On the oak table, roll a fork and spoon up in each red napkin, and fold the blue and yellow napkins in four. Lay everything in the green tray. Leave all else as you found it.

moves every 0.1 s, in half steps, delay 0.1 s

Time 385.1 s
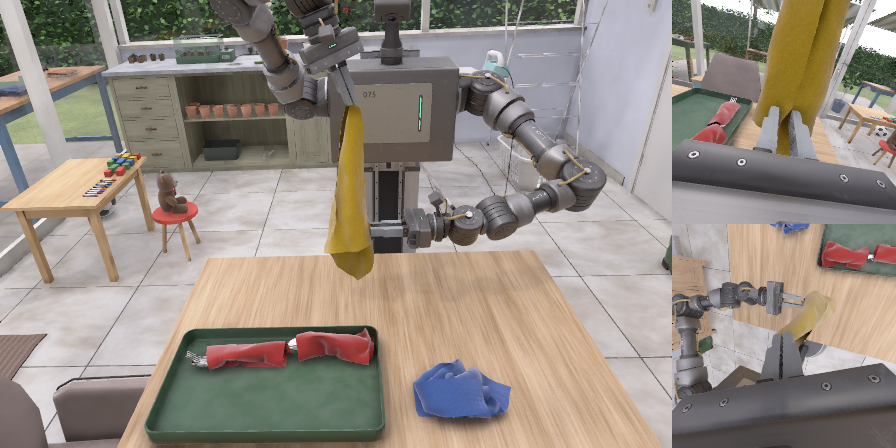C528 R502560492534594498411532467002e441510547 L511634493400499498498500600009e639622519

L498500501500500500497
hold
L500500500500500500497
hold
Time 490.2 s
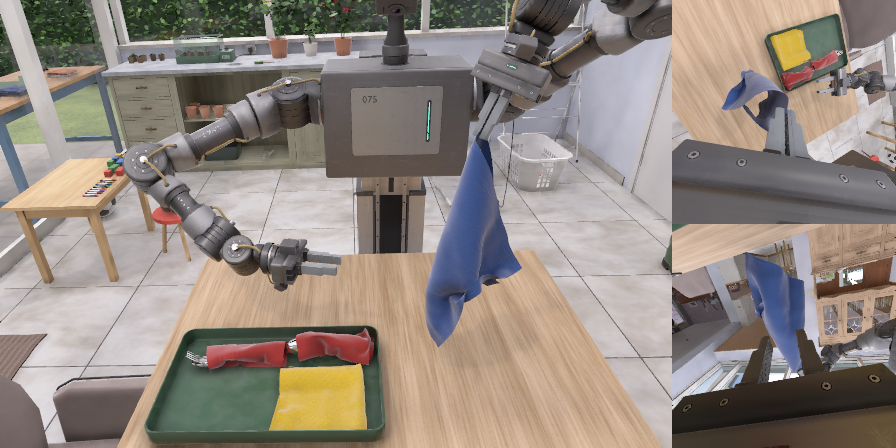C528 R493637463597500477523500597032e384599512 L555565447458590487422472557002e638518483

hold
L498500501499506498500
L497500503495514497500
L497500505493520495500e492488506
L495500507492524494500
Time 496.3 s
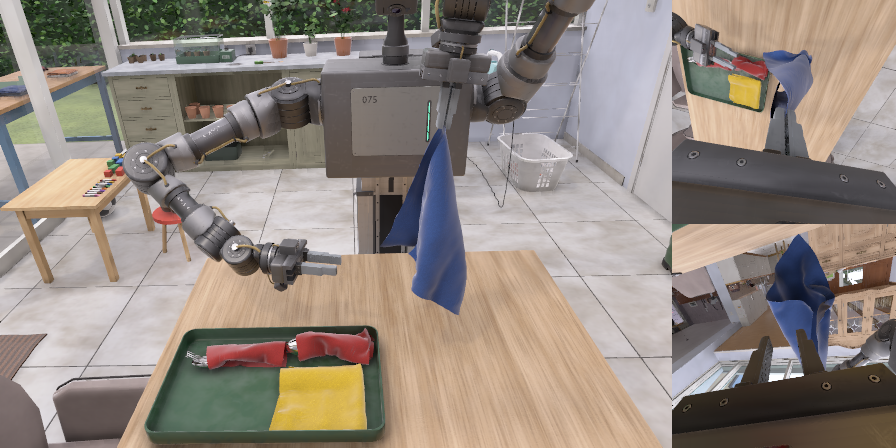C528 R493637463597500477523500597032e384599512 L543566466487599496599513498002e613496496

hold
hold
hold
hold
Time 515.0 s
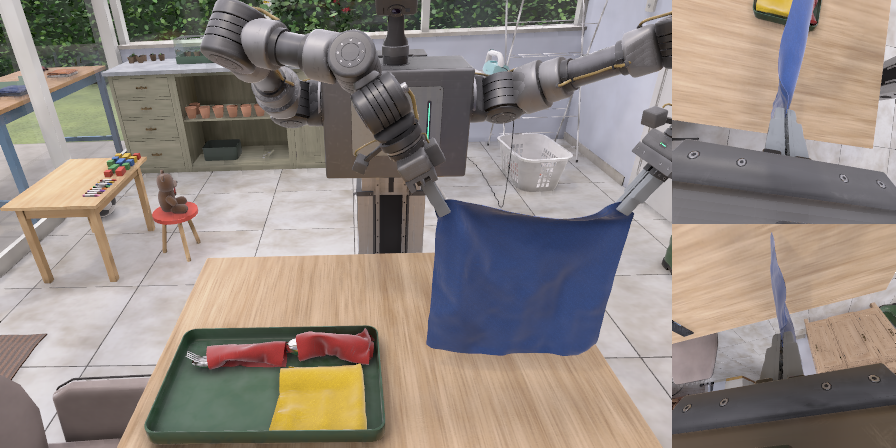C528 R540594435550587497505500600002e452525474 L612594431450587503505500600002e662535493

hold
R500500500
hold
hold
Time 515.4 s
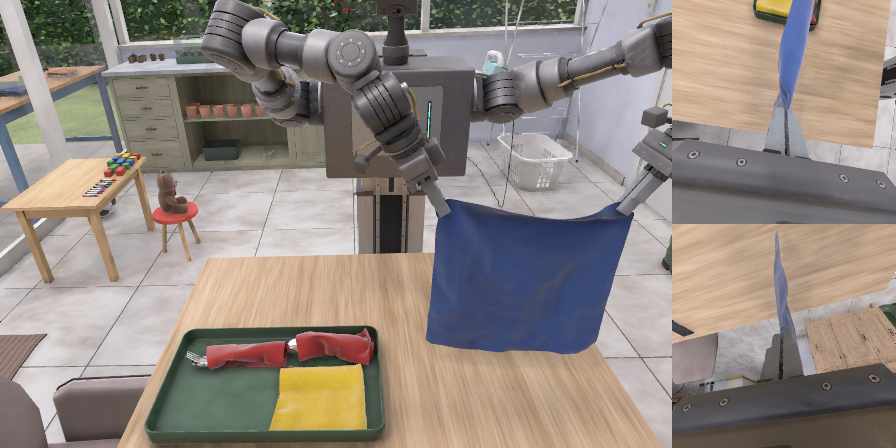C528 R540594435550587497505500600002e452525474 L612594431450587503505500600002e662535493

hold
hold
hold
hold
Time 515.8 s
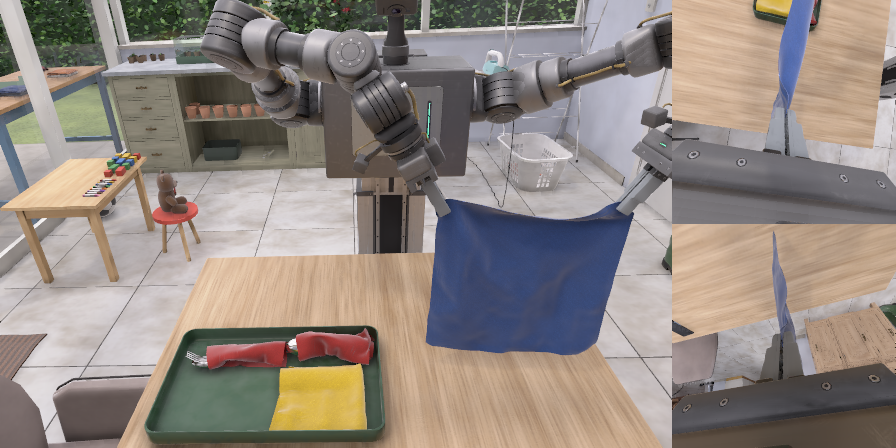C528 R540594435550587497505500600002e452525474 L612594431450587503505500600002e662535493

hold
hold
hold
hold
hold
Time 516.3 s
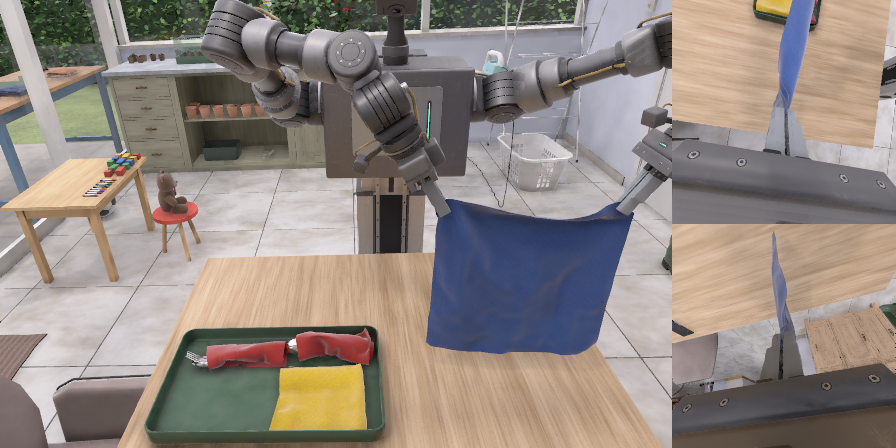C528 R540594435550587497505500600002e452525474 L612594431450587503505500600002e662535493

hold
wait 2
R498510501 L500508500
R498520501 L500520500503500500500
R497532503503500500500 L501532502
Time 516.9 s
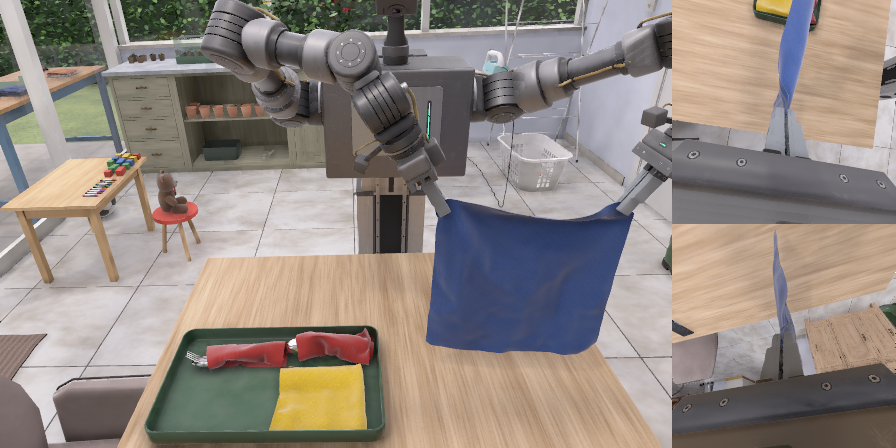C528 R540594435550587497505500600002e452525474 L612594431450587503505500600002e662535493

R498538504504500499500 L501538504503500500500
R498542507506500501500 L502540509503500500500
R499538511504500499500 L502540512504500499500
R501536517504500499500 L503536516504500499500
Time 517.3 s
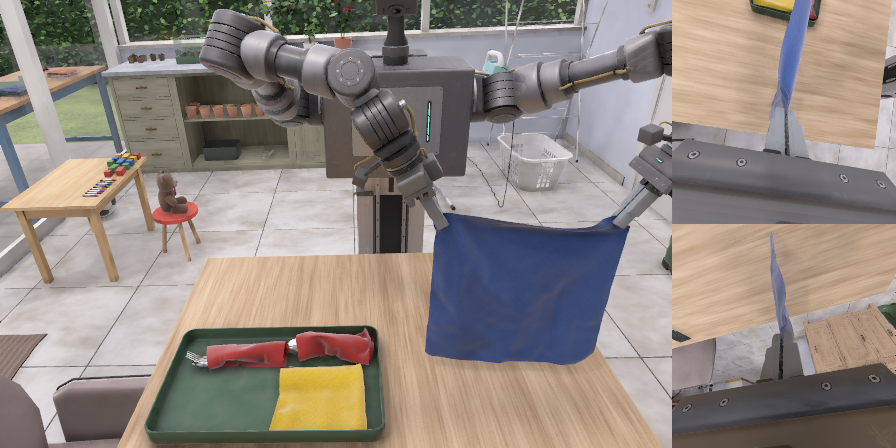C528 R540601436550587499505498600002e451529472 L613601432450586505506498600002e664539492

R501534523504500499500 L501534523507500499500
R500532531507500499500 L501530530507500499500
R502528537507500499500 L502528537507500499500
R503526541507500499500 L503526541507500499500
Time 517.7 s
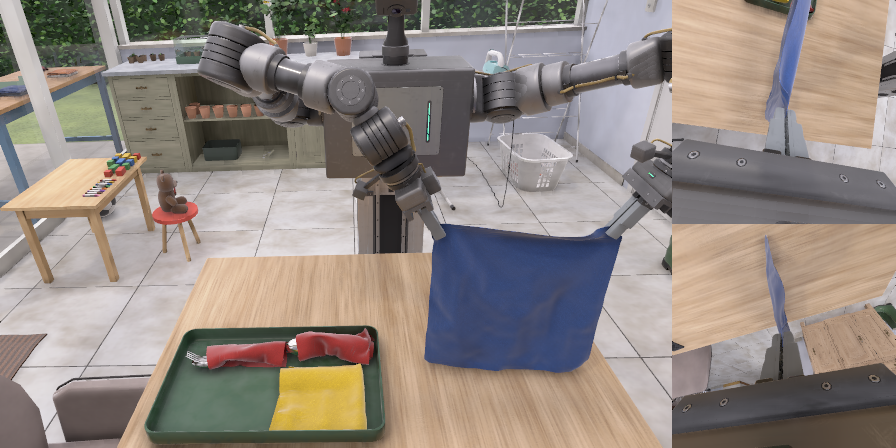C528 R540608440550586502505494600002e450533470 L613608436450586508506494600002e666542492

R503524544508500501500 L503524544507500499500
R502524543508500501500 L503522544507500499500
R500522541507500499500 L502522543507500499500
R502520543507500499500 L503520541508500501500
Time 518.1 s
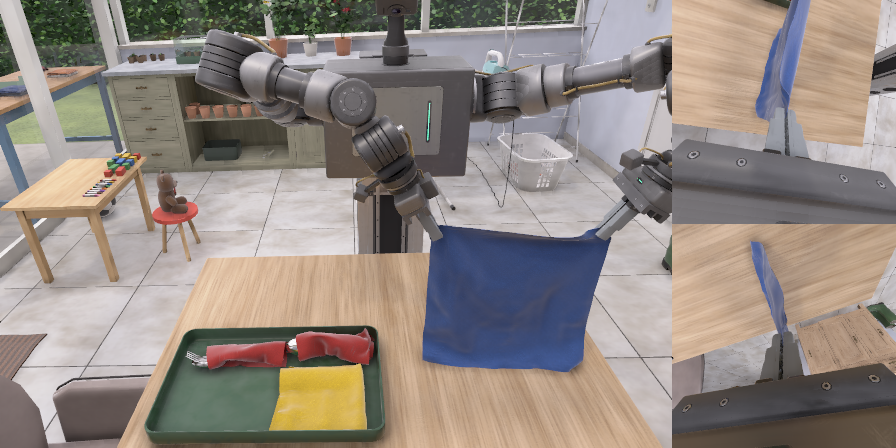C528 R540613448550586507506489599002e449536469 L614613444451586512505489599002e670546496

R502518543509500498500 L502518543510500500500
R503518544510500500500e497508497 L502518543510500500500
R503518541507500499500 L502518543507500499500
R503520541507500499500 L503520541507500499500
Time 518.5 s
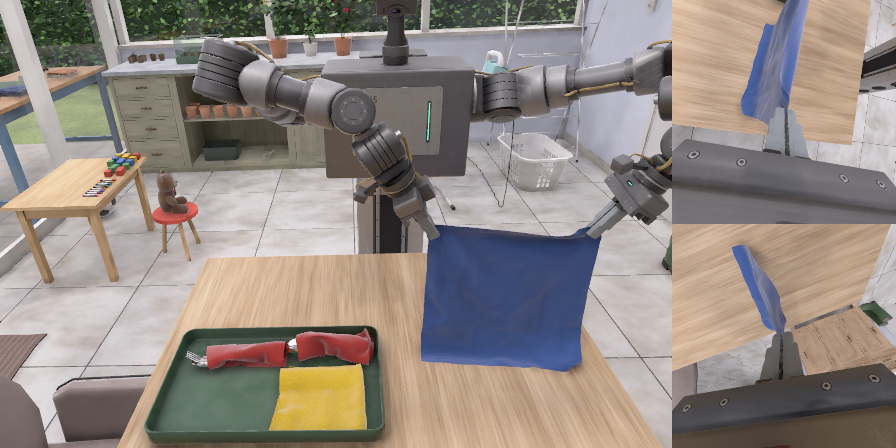C528 R541617457551585511506484599002e447539468 L614617453451585517505484598002e673549499

R502522540507500499500 L503522539507500499500
R501524538507500499500 L502524537507500499500
R501526536507500499500 L502526537507500499500
R502528537 L502528537506500501500
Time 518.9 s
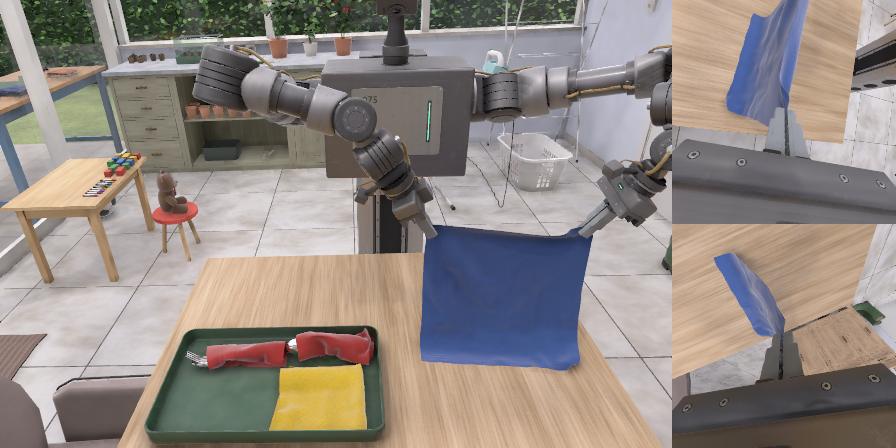C528 R541621465551585515506479598002e447541467 L614622460451585521505479598002e676552503

R502530537506498501500 L502528537506500501500e510510515
R502530534506500501500 L502530534504500499500e509508514
R501532533507500499500 L501530533504500499500e511514514
R501530530 L501530530504500499500
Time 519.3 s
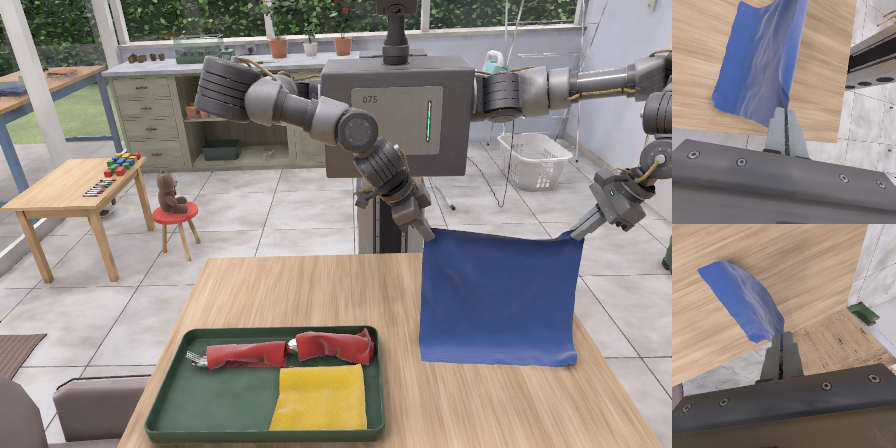C528 R542627472551584518505476597002e447546465 L615627468451584524505475597002e679555506

R500526526504500499500 L500526526504500499500
R501518520 L501518517503500500500
R500514513 L500512513
L501508507
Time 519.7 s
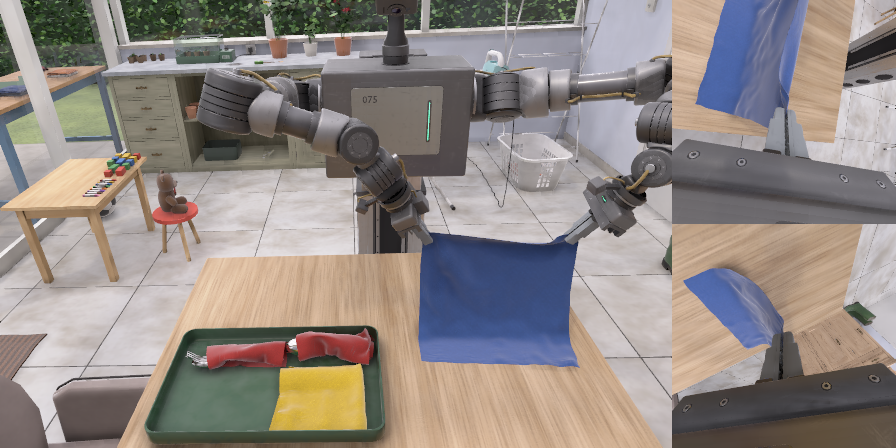C528 R542632477551583521505473596002e448550464 L615632473451583526505473596002e680558508

hold
L500500500
hold
hold
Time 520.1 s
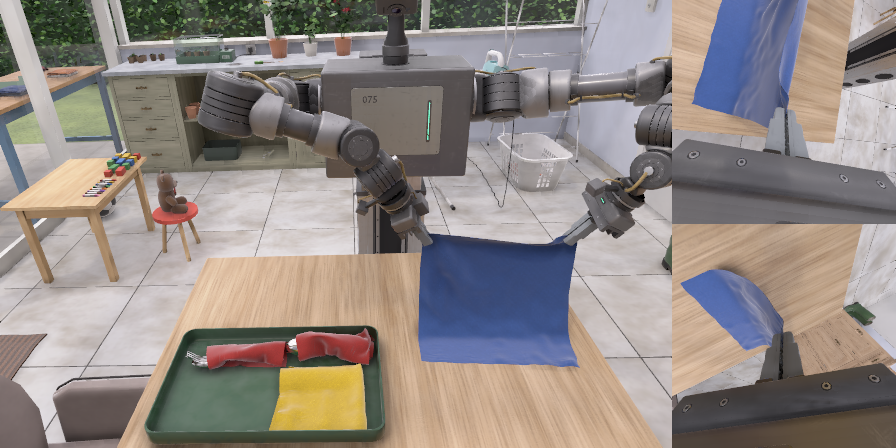C528 R542633478551583521505473596002e448551464 L615634474451583526505473596002e681559508

hold
hold
hold
hold
R499508506 L500508503502500499500
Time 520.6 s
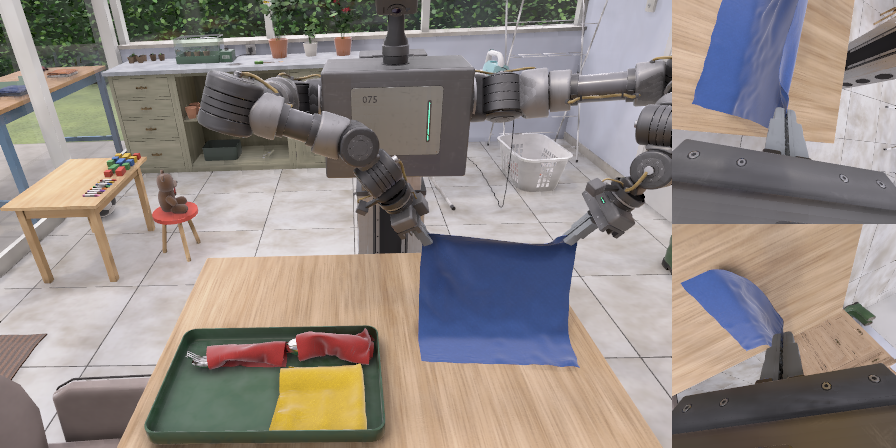C528 R542633478551583521505473596002e448551464 L615633474451583526505473596002e681559508

R500518513503500500500 L499516506
R501528517 L499526508503500500500
R501532514 L502530509e503524500
R501536514503500500500 L501536507503500500500e501530494
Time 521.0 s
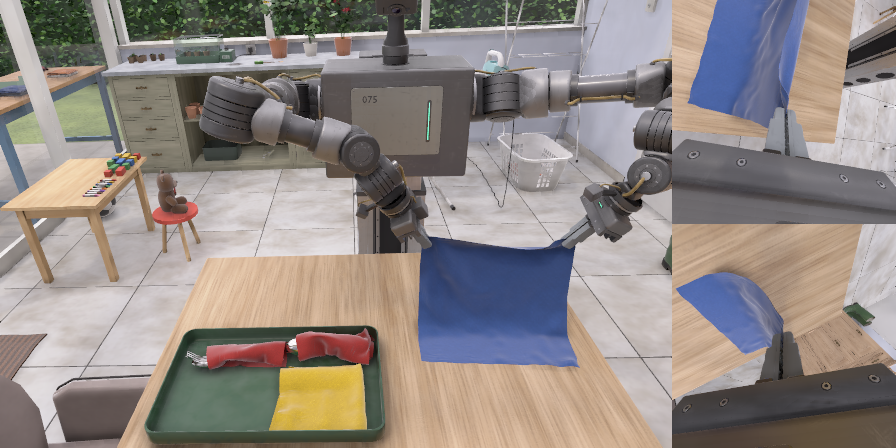C528 R542637480551583522505472596002e449553463 L615637475451583527505471596002e681560508

R502540512 L501538504
R501540507504500499500e508528494 L500538503504500499500
R500540503e509530495 L501538502
R499538496504500499500 L501538494504500499500
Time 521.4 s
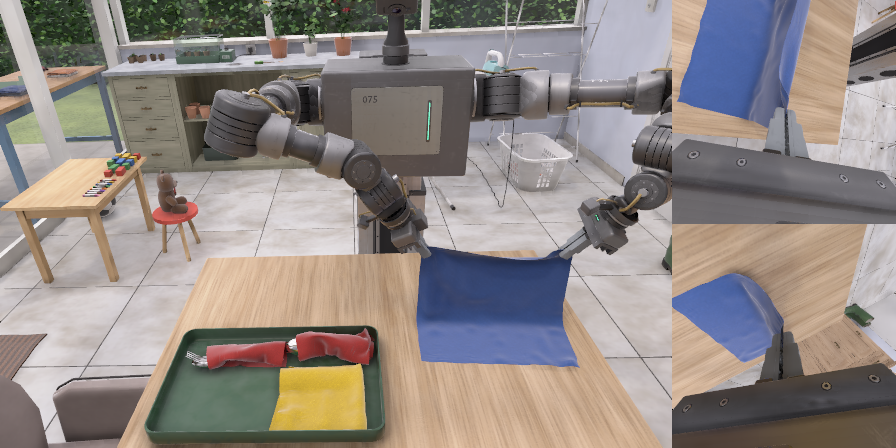C528 R542645482551583523505470595002e450559461 L615644476451582529505469595002e681565506

R500540490 L501538489
R499538483504500499500 L499536480503500500500
R499538477504500499500 L498538476503500500500
R498536476506500501500 L498536473504500499500
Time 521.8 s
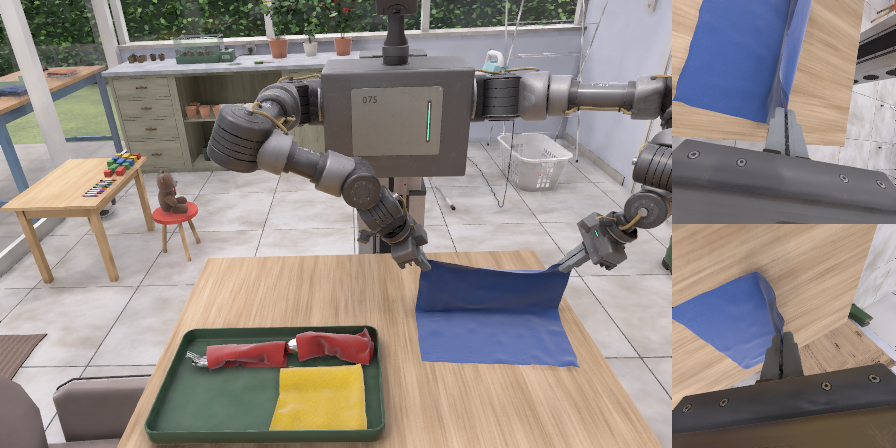C528 R543654479552582526505467594002e451568460 L615653472451582531505467594002e677568500

R500534474 L500534472504500499500
R500532474503500500500 L500532472
R500530472 L500532472503500500500
R499530470503500500500 L500530472
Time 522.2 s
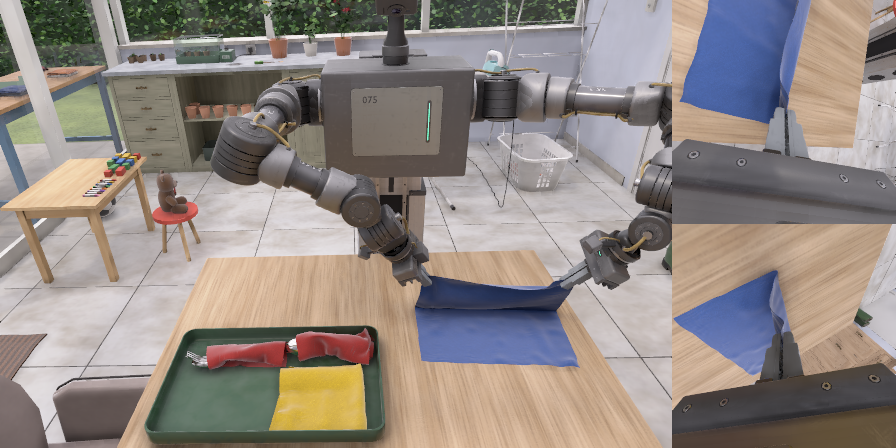C528 R543659474551581528505465593002e452571460 L615659467452581533505465593002e674569494

R499530470503500500500 L500528469502498499500
R499528470504500499500 L497528468502500499500
R500528469 L498528466504500499500
R499528467 L499528467
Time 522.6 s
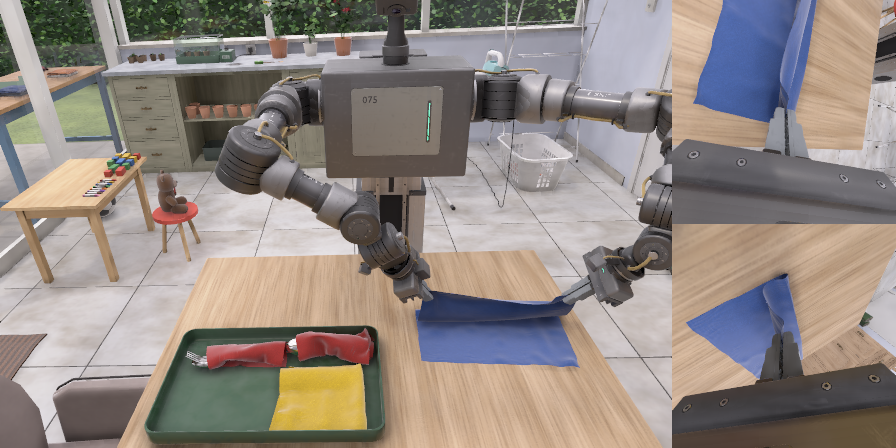C528 R543665468551580530505462593002e453576460 L615665461452580535505463593002e670572488

R499528467503500500500 L499528467
R499530470 L499530470503500500500
R499528470504500499500 L499530470504500499500
R499528470504500499500 L499530467504500499500
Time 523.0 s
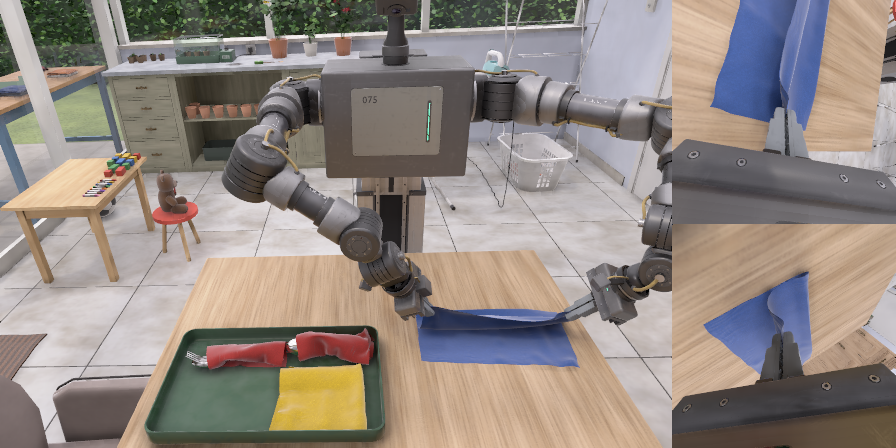C528 R543672461552580532505461592002e456581460 L615671454452579537505460592002e661576479

R499528470504500499500 L499528467504500499500
R499528470504500499500 L499528467504500499500
R499526470506500501500 L500528469504500499500
R499526470 L500528469
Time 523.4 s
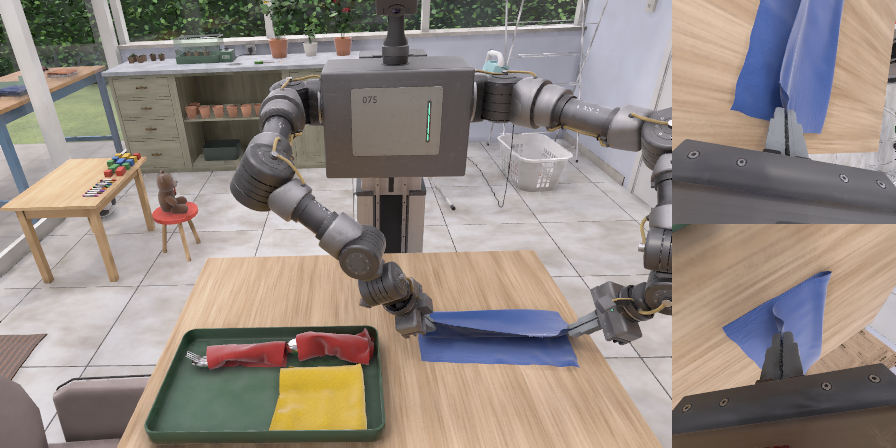C528 R542677456552578534504458590002e459585460 L615676448452578540505458590002e655579474

R500526472 L499528470503500500500
R500528474 L497528474
R498524478 L498524478
R499518483500502500500 L499518486
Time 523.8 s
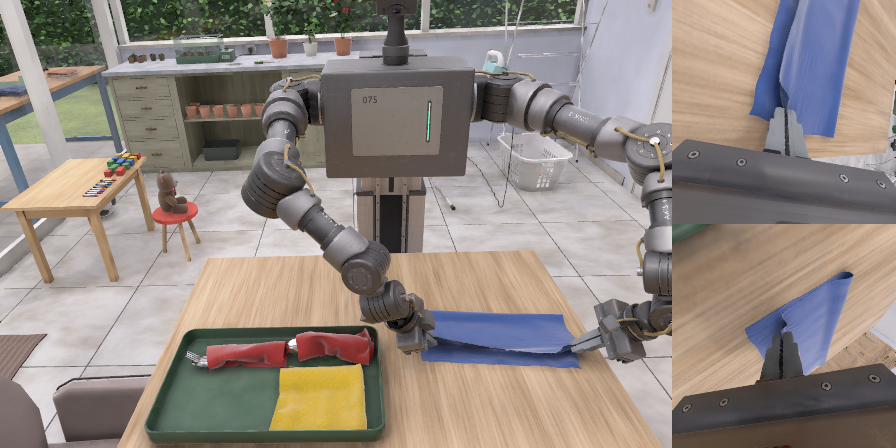C528 R542682450552578535504456590002e464589460 L615682443452577541505456590002e646585468

R500514490 L500512490
L499508496
hold
hold
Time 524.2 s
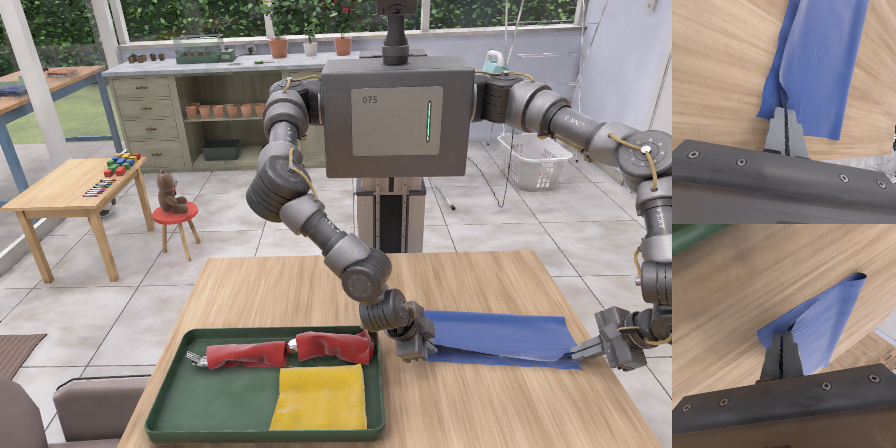C528 R542684449552578535505456590002e466591461 L615684441452578541505456590002e642587466

L500498500
hold
R500500500500500500510 L500498500500500500510
R498498501500500500507 L500498503500500500507
R501498504502500499512 L499498506500500500512
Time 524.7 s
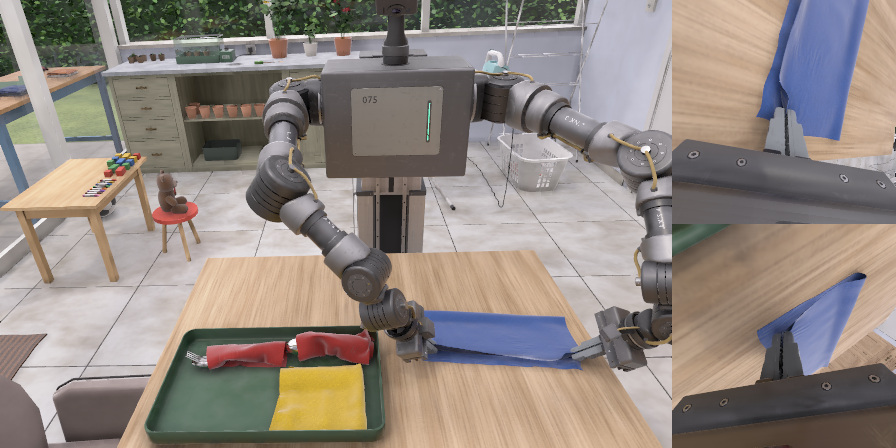C528 R542684449552578535505457590002e466591461 L615684441452578541505456590002e642587466

R501496507 L499498506
R501496507500500500508 L501496507500500500508
R499496506
hold
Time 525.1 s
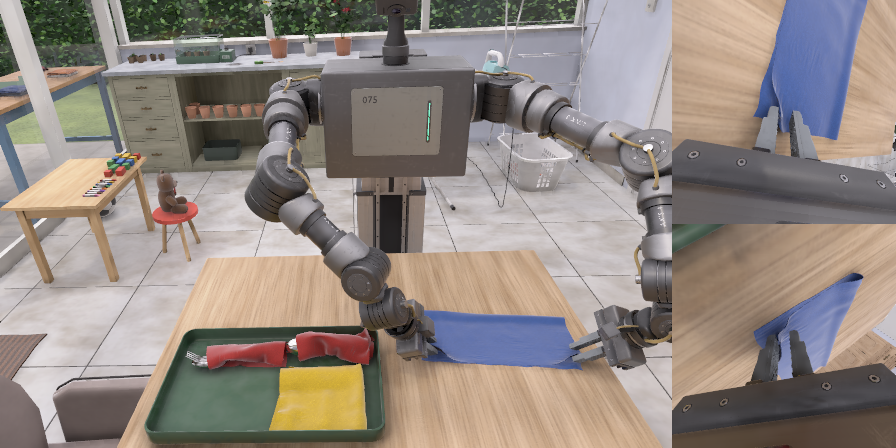C528 R542684450552578535505456590016e465591461 L615684442452578541505456590016e644587466

R499498496 L499498496
R499498486 L497498487
R498498476 L496496477
R497496471 L497496468
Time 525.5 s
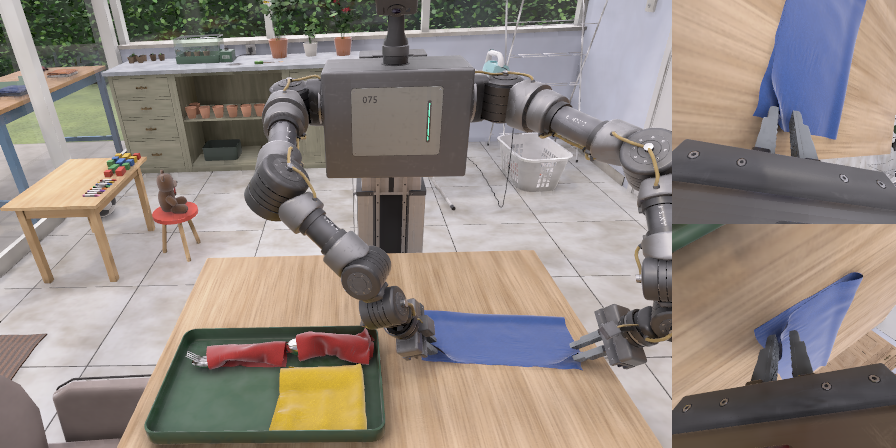C528 R542683449552578535505456590016e465591460 L615683441452578541505456590016e643587466

R496492467 L498492466
R498486466500500500503 L496486467500500500503
R497478468 L496476470
R498470473500500500504 L498470473499500498504
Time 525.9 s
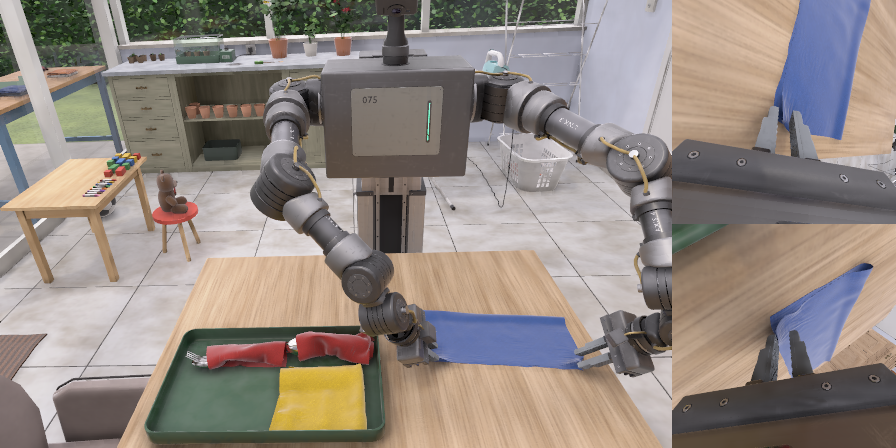C528 R542682442552578535505456590016e469590460 L615682435452578541505456590016e636588462

R498464478 L499466477
R499464483 L499464483
R500466487 L500466487
R500470490 L498468491
